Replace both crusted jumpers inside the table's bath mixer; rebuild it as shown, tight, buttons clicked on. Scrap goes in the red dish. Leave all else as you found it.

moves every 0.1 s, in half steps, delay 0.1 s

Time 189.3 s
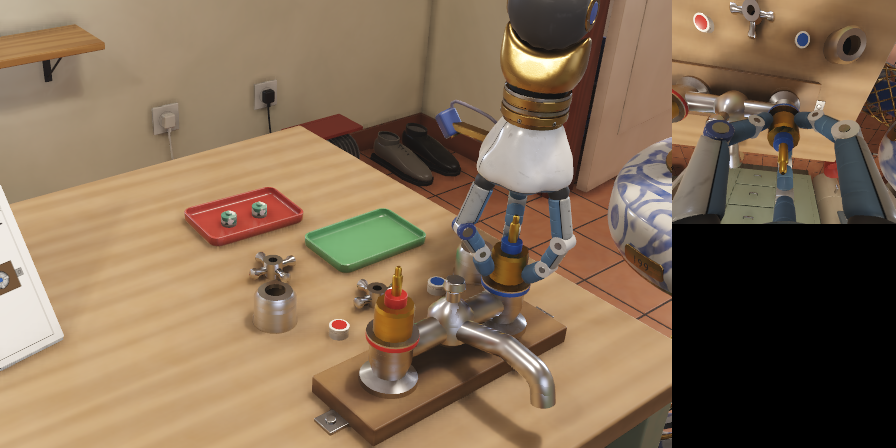C530 R547614436500600500599500511030t500477646i520510646m480513647e585501488

R500498500500614500500t500515494i483492492m518485490
R500498500498612500500
R500498500498612500500
R498498500500612500500
R498498498500612498500
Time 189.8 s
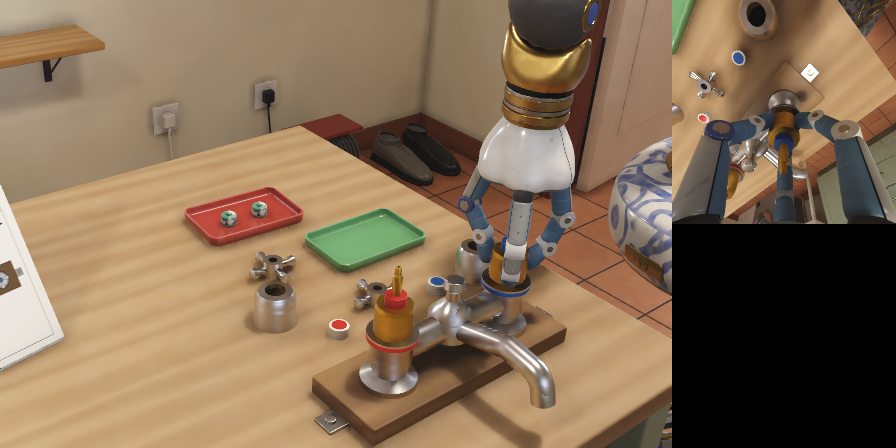C530 R547614436499600500561500421030t500478646i520511646m480513647e590500483

R498498500498614500500i482493492
R498498500498614500500
R498498500500614500500
R498498500500612500500
R498498500498614500500m517484490
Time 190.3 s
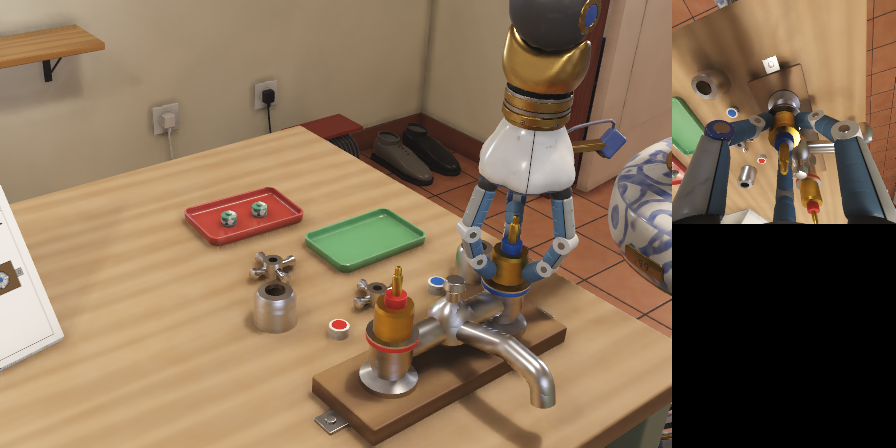C530 R547614436500600501464500407030t500478646i520511646m480513647e593499478

R498498502498614500500
R498498502498612500500
R498498502500612500500
R498498502500612500500
R498498502498612500500
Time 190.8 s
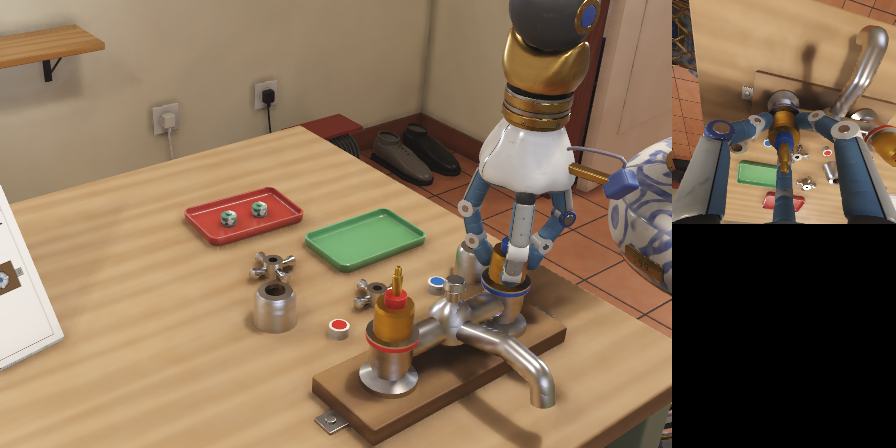C530 R547614436500600500402500482030t500477647i519511646m479512647e596499474

R500498504498614500500
R500498504500614500500
R500500504500614500500
R500500504500614500500
R502498504500612500500
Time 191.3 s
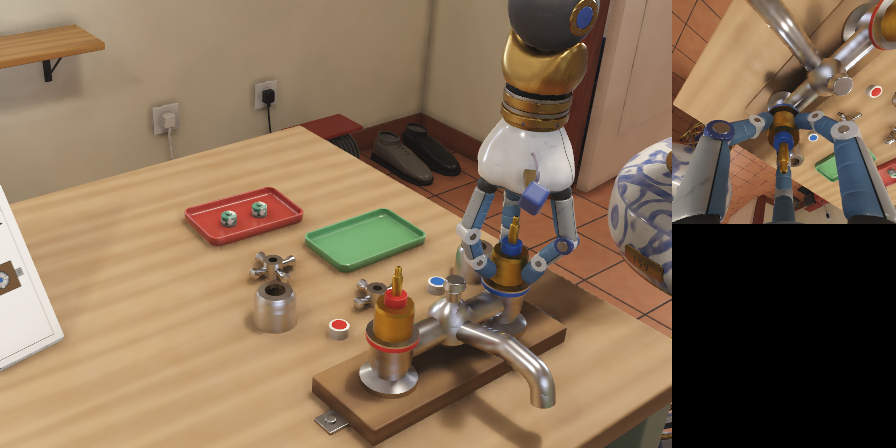C530 R547614436500600500433500574030t500477647i519512646m479511647e599499471

R502498502500614498500
R502500502500614500500
R502500502500612500500
R504498502500612500500m519487490
R502498502498610500500
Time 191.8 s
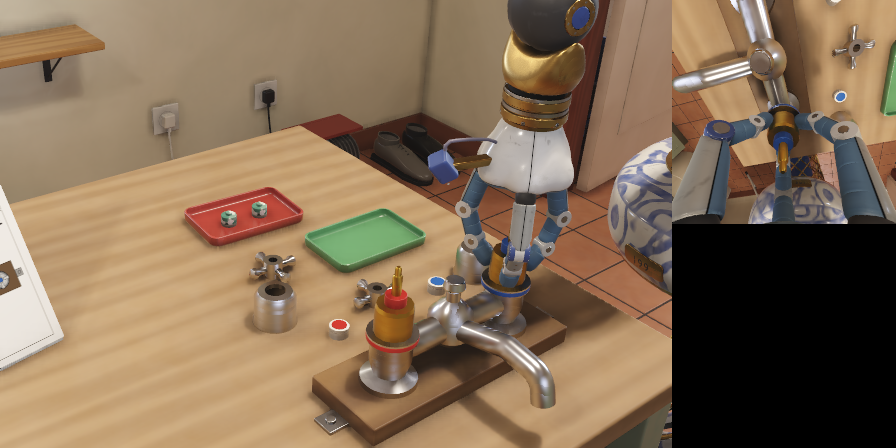C530 R547614436500600500529500596030t500477647i518512646m479511647e602499467

R502500500500604500500
R502500500500594498500
R502498500500572498500
R502498500500550500500i484491492m519488490e517506478
R502498500500526500500
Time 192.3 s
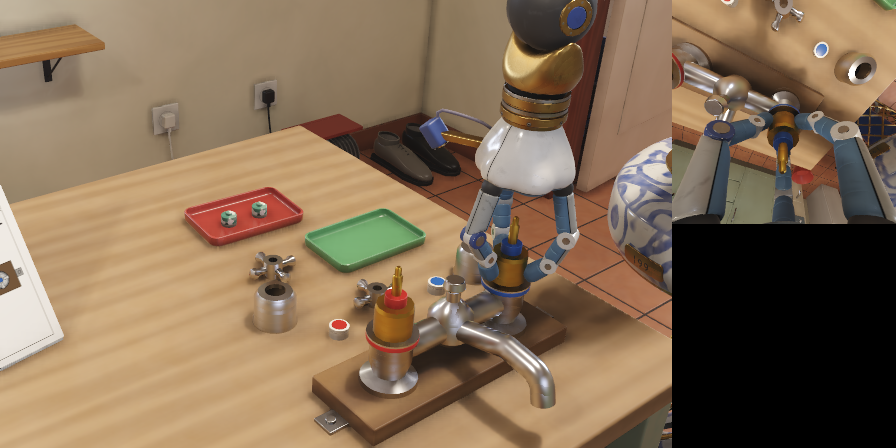C530 R547614436500600500586500551030t500477647i518512646m479511647e605500462

R502498498500510500500t500513494i487492493m517489491
Rt500514494i484492492m518488490
Rt500515493i483491491m519487489
Rt500512496i487494494m514490493
R502498500500498500500t500504498i495498498m505497498
R502498500500496500500t500499500i501500500m499500500e505502493
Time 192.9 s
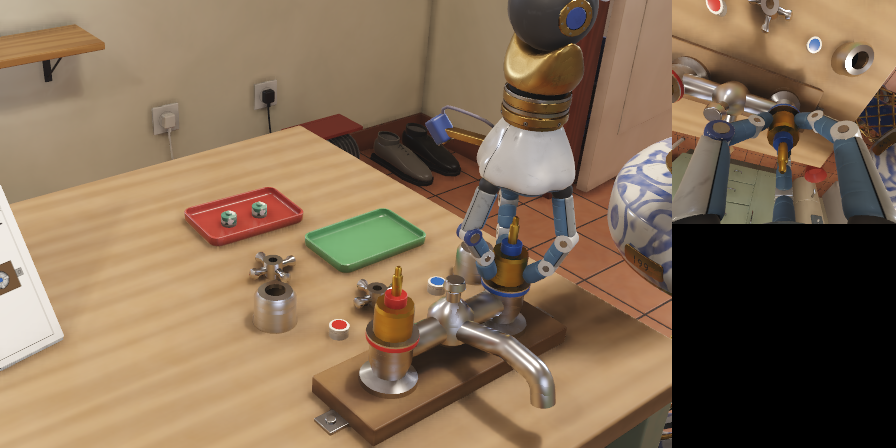C530 R547614436499600500588501547031t500476647i519511646m479512647e606501461

R500500500500486500500t500499500i501501500m499501500e507504489
R500500498500472500500t500499500i502501500m499501500
R500500500500450500500t500498500m498501500
R500498500500426500500t500494500i505502500m495503500
R500500500502406500500i505503500
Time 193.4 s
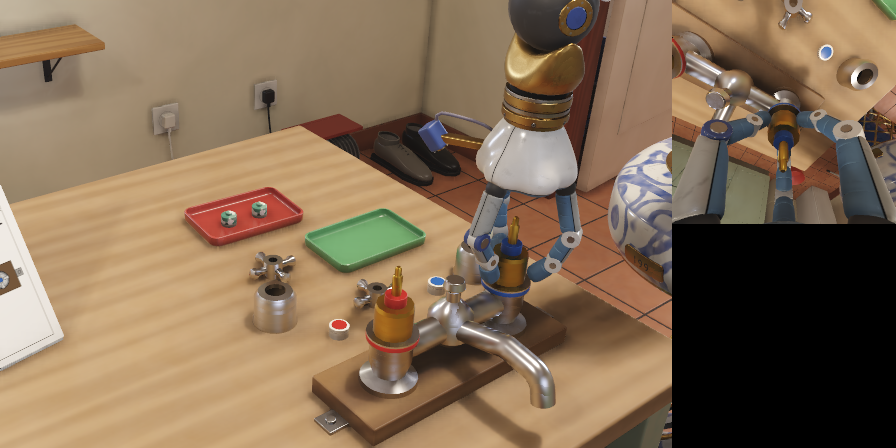C530 R547614436500600500566500575038t500472647i522513646m476514647e606501461

R500500500502394502500t500497499m497502499
R500500502500386502500i502501500
R500498502500386500500
R500498500502386500500
R500498500502386500500
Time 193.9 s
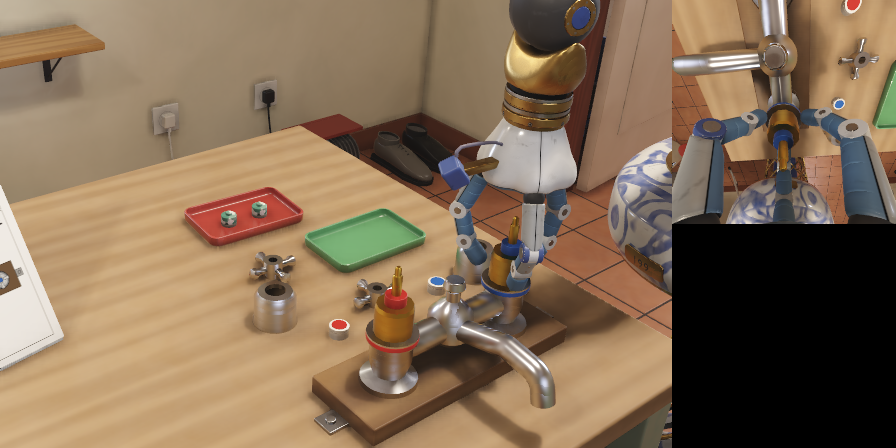C530 R547614436499600500472500596045t500470646i526515647m473515646e602499466

R500500500500388500500
R498500500500386500500
R500500500500386500500
R500500502500386500500
R500500500502386500500
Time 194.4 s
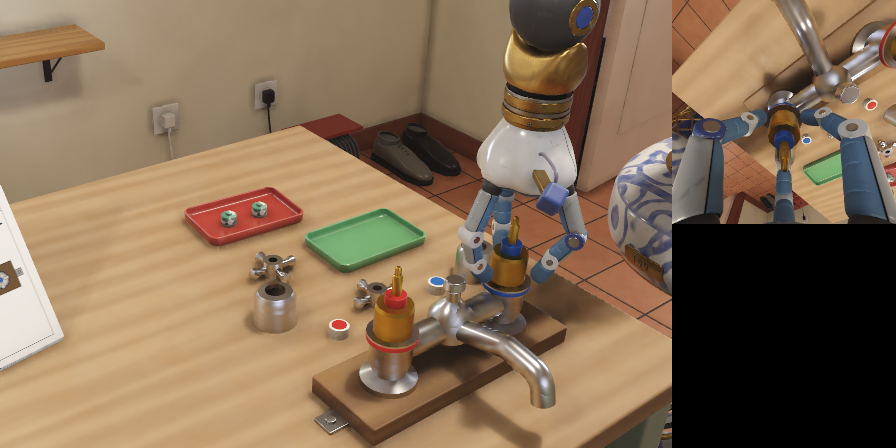C530 R547614436500600500403500526045t500470646i526515647m473515646e599499471

R500498500502388500500
R500498500500386500500
R500500502500386500500
R500500500500386500500
R500500500502388500500
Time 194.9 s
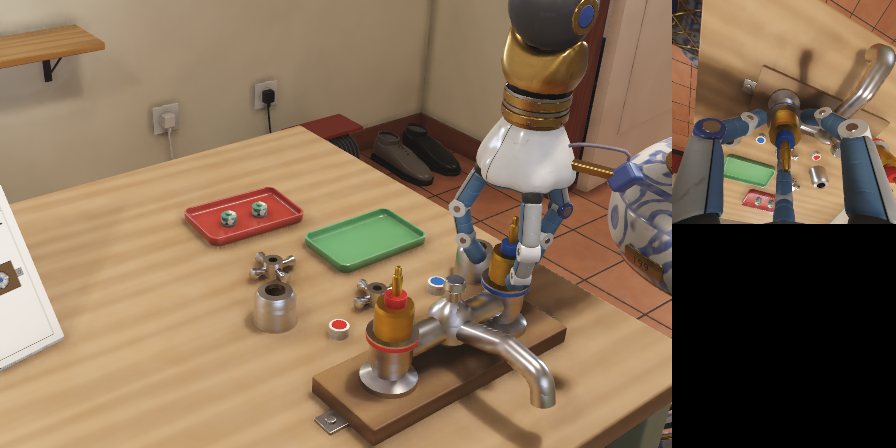C530 R547614436500600500428500431045t500470646i526515647m473515646e596499475

R500500500502388500500
R500500500500386500500
R500500500500386500500
R500500500500386502500
R500500500500388502500
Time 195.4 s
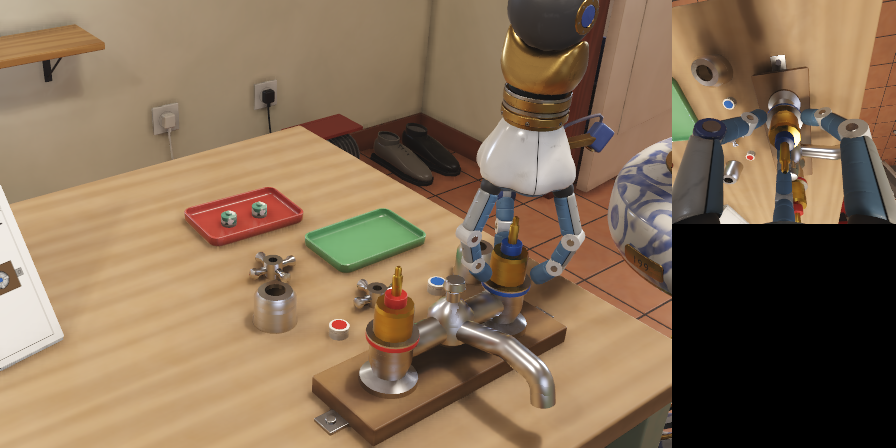C530 R547614436500600500522500402045t500470646i526515647m473515646e593499479

R500498500502386500500
R500498500502388500500
R500500500502386500500
R500500502500386500500
R500500502500386500500
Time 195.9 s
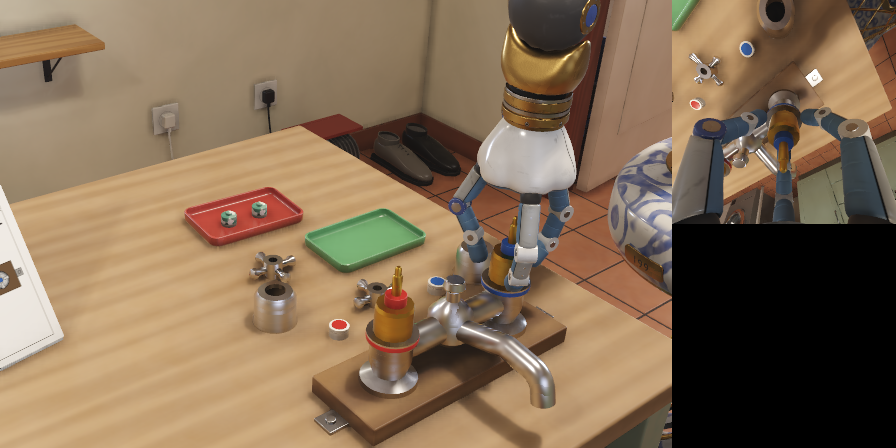C530 R547614436500600500595500468045t500470646i526515647m473515646e589500483

R500500500500386502500
R500500500500388502500
R500500500500396500500
R500500500502408500500
R500500500500428500500e475510525
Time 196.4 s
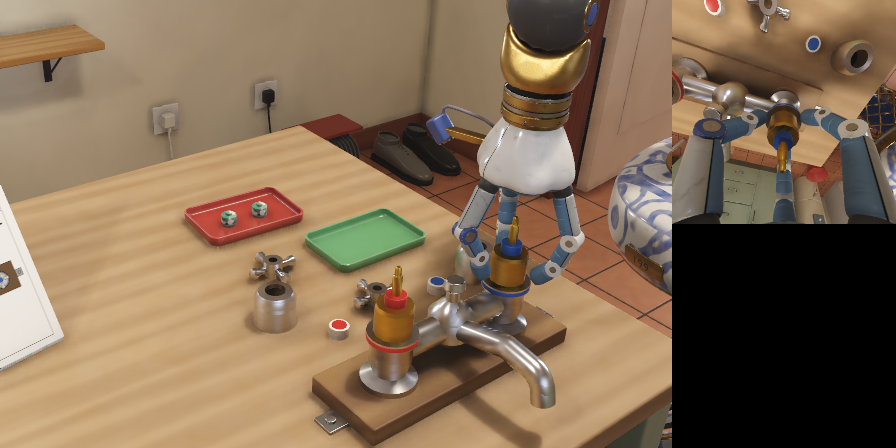C530 R547614436500600500580500560045t500470646i526515647m473515646e585501487

R500500500500450500500e472512531
R498500502500474500500
R500500500
hold
hold
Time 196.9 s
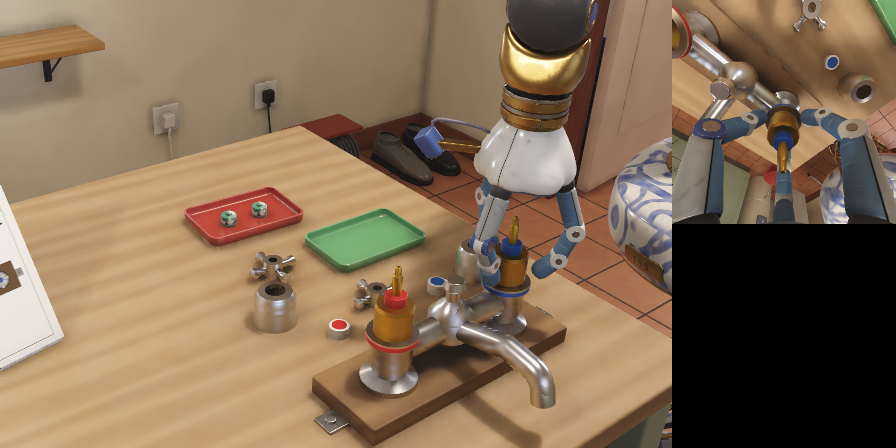C530 R547614436500600500564500577045t500470646i526515647m473515646e582503491

Rt500502500i497499500m502499500e495502507
Rt500504500i496498500m504498500
Ri496498500
R500500500500502500500t500504500i496497500m504498500
Rt500504500i496497500m504498500
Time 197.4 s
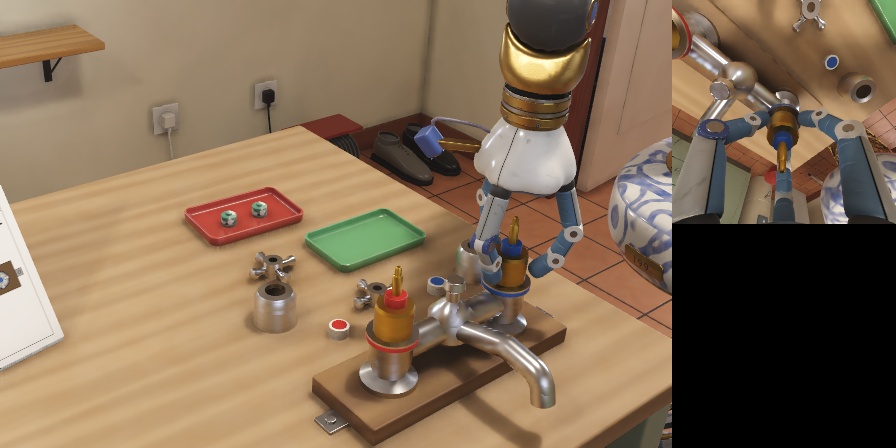C530 R547614436500600500565500576036t500474646i522513647m477513646e581503492

R500500500500504500500t500504500i496497500m504498500
R500498500500516500500t500499500i495498500m499500500
R500500500500530500500t500504499i494497498m505496498
R500500500500552500500t500512495i484492492m516490492
R500500498498572500500t500515494i481490489m520488490
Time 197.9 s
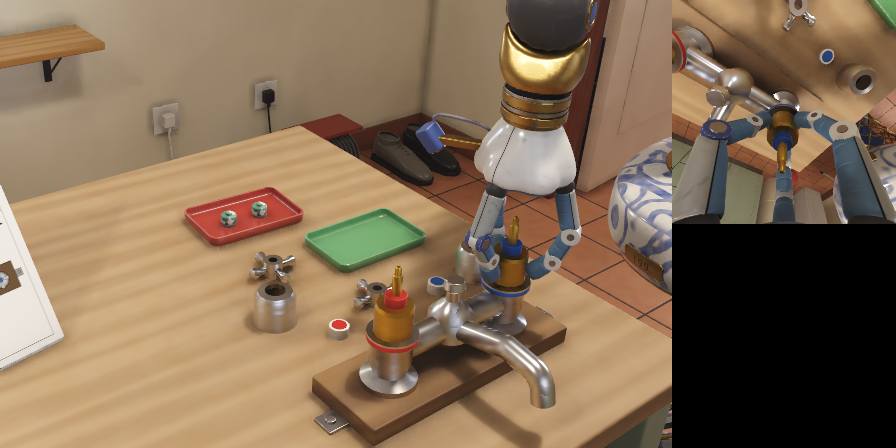C530 R547614436500600500580500560030t500476646i519510647m479513646e582502491

R500498500498590500500t500515493i480490488m520488489
R500498500500600500500t500516493i477488487m521486488
R500498500500604500500t500518491i475488485m523485486
R500498500500606500500t500519491i474487484m524484485
R498498500500608500500
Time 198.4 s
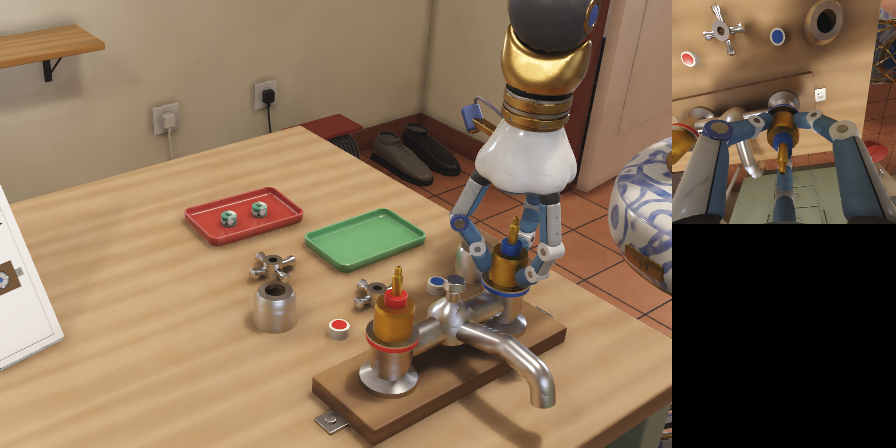C530 R547614436500600500597500476029t500478645i519510646m480513646e587500486

R498498500500608500500
R498498500498608500500
R498498500498606500500
R498498500498606500500
R498498500500608500500
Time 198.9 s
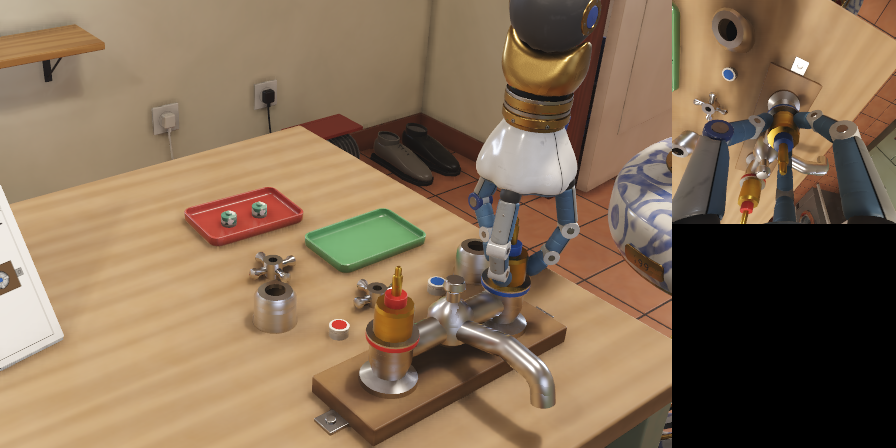C530 R547614436499600500535500406029t500478645i519510646m481513646e591499481

R498498500500606498500
R498498502498606498500
R498498502498608500500
R498498502500608500500i474488484m523483485
R498498502500606500500
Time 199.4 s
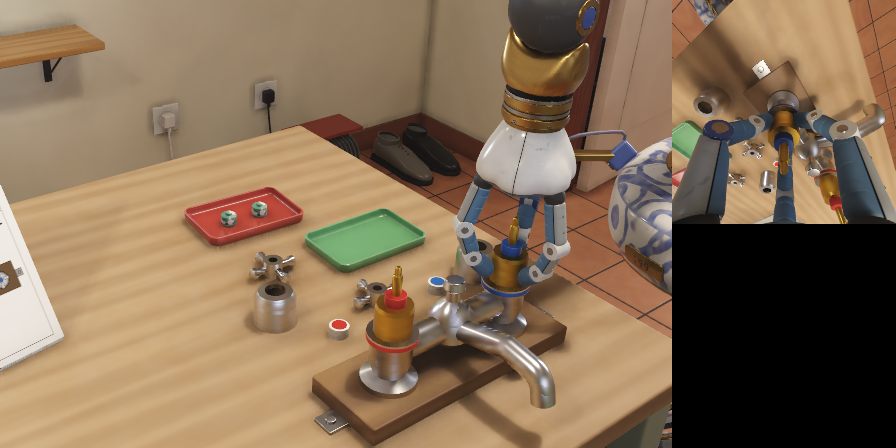C530 R547614436500600500443500418029t500478645i519510646m481513646e594499477

R498498502500606500500
R498498504500608500500
R498498504498608500500
R500498504498606500500
R500498504500608500500
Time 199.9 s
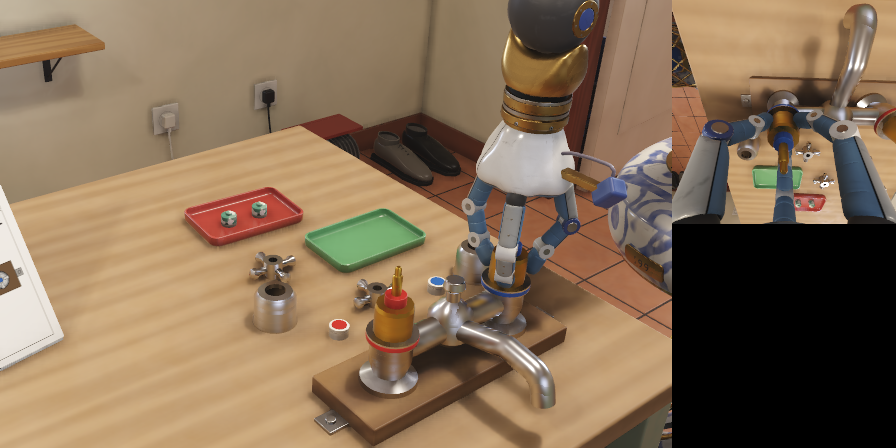C530 R547615436500600499400500500028t500478646i519510646m481513646e596499474

R500498502500608498500i473489484m523483485
R500498502500606500500
R500498504500608500500
R502498502500604500500
R502498502498598500500
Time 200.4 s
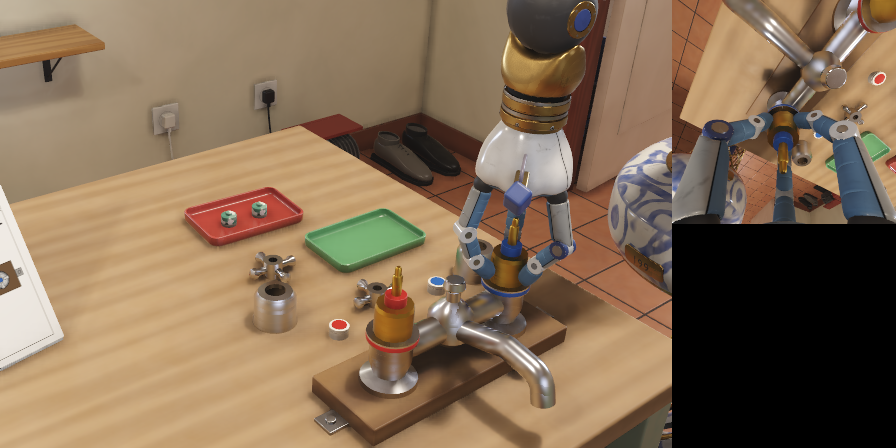C530 R547615436500600500443500582028t500478646i519510646m480512646e599499470

R502498502500588500500
R502498502500574500500
R502498502500560500500
R502498502500546500500
R500498500500536500500
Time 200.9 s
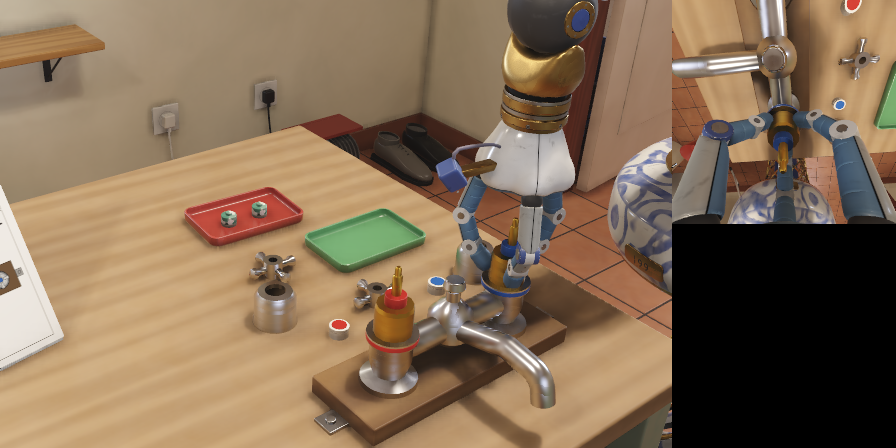C530 R547615436500600500502500600028t500477646i520508646m482513646e601499467

R500498500500530500500i472491484m521481486
R500498500500528500500
R500498500500530500500i471493485
R500498500500530500500
R500498500500522500500i471493484m519479485
